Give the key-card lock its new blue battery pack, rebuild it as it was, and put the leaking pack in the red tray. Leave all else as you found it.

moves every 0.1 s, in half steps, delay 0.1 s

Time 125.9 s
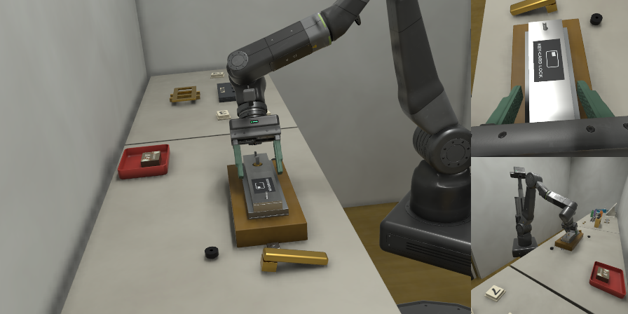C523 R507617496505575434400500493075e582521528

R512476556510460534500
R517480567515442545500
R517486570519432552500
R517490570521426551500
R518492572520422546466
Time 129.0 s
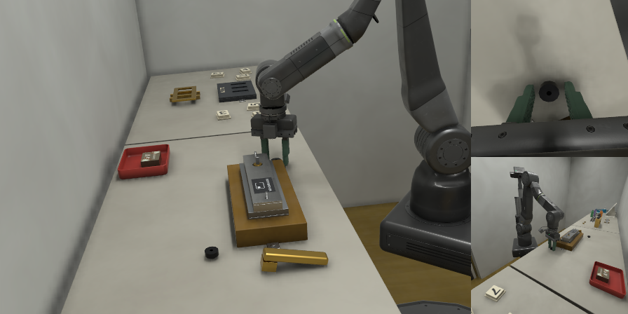C523 R518636551500600500594500466041e587519531

hold
R501498502
hold
hold
hold
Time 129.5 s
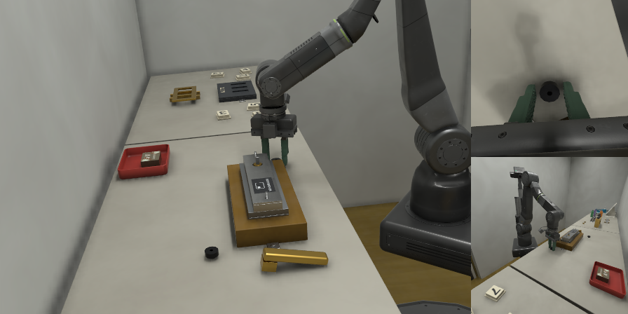C523 R518636551500600500594500466025e587519531

hold
hold
R502492499
R501482497500498500500
R495464484500480500500
R488450470500458500500
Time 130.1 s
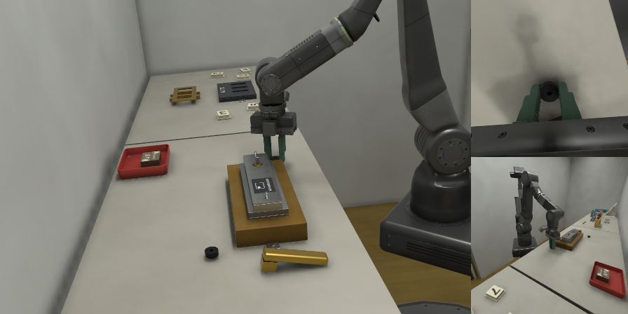C523 R517632550500600500596500472024e589518531

R482442461500432500500
R481442455500410500500
R479444452500402500500
R479446452500402500500
R476448451498402501500
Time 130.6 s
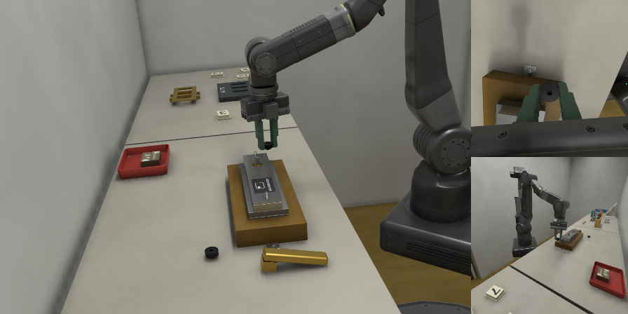C523 R512617537500600501586500551024e594517528

R475452447498402501500
R475464442500402500500
R473480444500404500500
R481502463497422499500
R493516485497446499500
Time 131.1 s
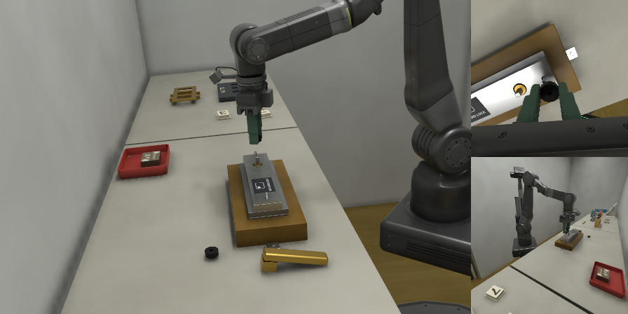C523 R505610523500600500516500599024e591518524

R501512497500472500500
R503504501501490502500
hold
hold
hold
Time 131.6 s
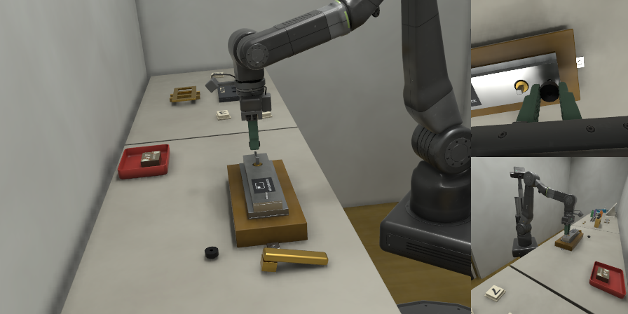C523 R504612523500600500503500600024e590518524

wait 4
R501502502
R501506502
R503514501
R503522501
R501520502
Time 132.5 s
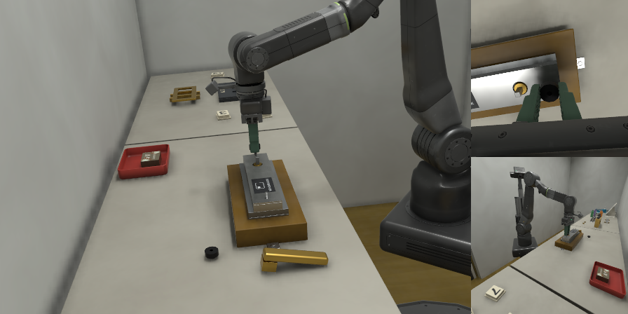C523 R504615523500600500503500600024e589519524

R501512502
R501504502
R501502502
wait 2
R501502502500532500500
R501502502500566500500
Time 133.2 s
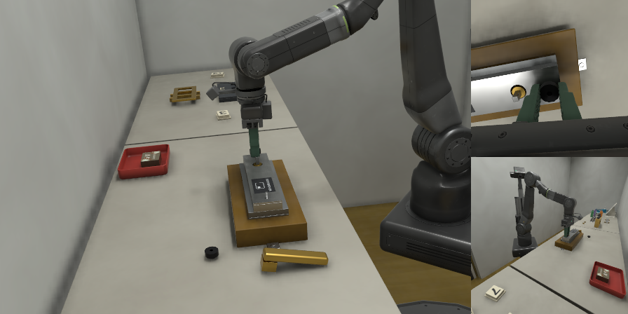C523 R505616523500600500506500600024e589519523

R501502502500588500500
R501502502500600500500
R501502502500606500500
R501502502500608500500
R501502502500608500500
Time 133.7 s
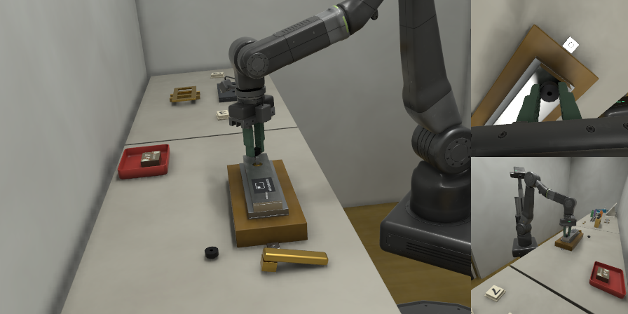C523 R505616523500600500581500558024e589519523

R501502502500608500500
R501502502500608500500
R501502502500608500500
R501502502500608500500
R501502502500608500500
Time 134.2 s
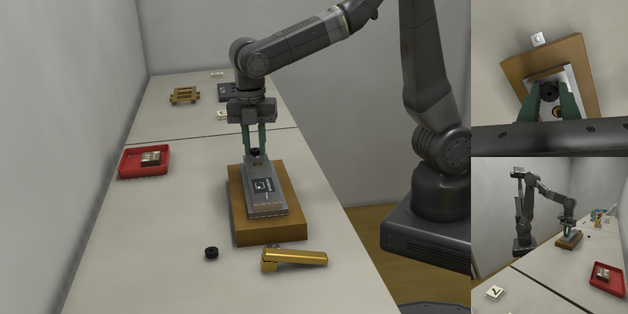C523 R505616523500600500592500462024e589519523

R501502502500608500500
R501502502500608500500
R501502502500608500500
R501502502500608500500
R501502502500608500500
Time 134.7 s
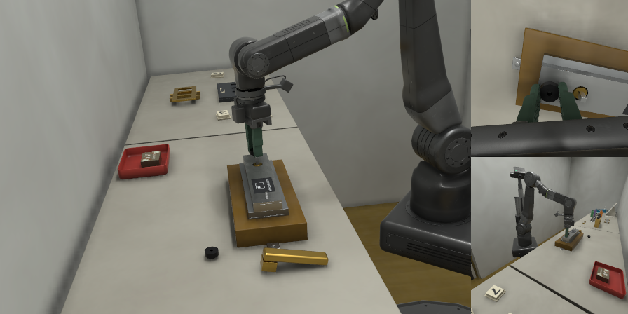C523 R505616523500600500516500401024e589519523

R501502502500608500500
R501502502500608500500
R501502502500610500500
R501502502500610500500
R501502502500608500500
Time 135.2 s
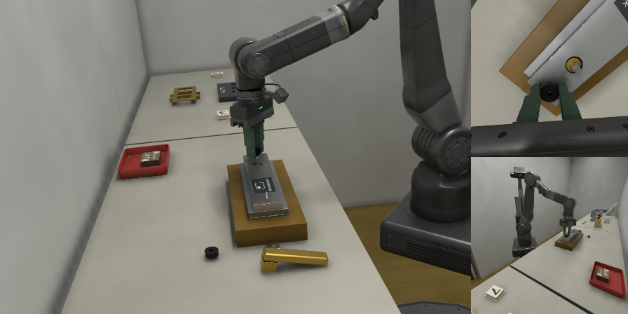C523 R505616523500600500424500435024e589519523

R501502502500608500500
R501502502500608500500
R501502502500608500500
R501502502500608500500
R501502502500608500500
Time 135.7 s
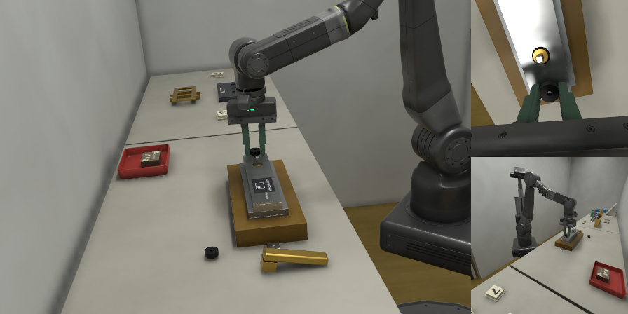C523 R505616523500600500404500529024e589519523

R501502502500606500500
R501502502500594500500
R501502502500578500511
R501502502500546500500
hold
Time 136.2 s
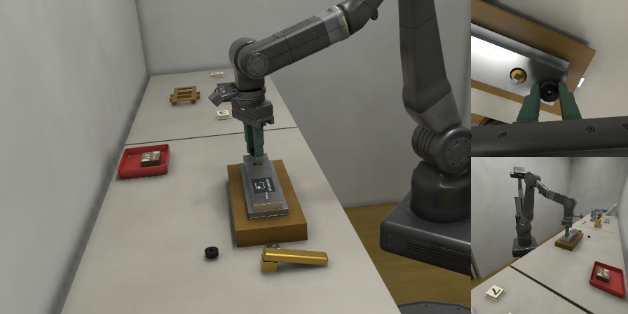C523 R505617523500600500458500591024e588519523

hold
hold
hold
R503498501500496500500
R503498501500470500500
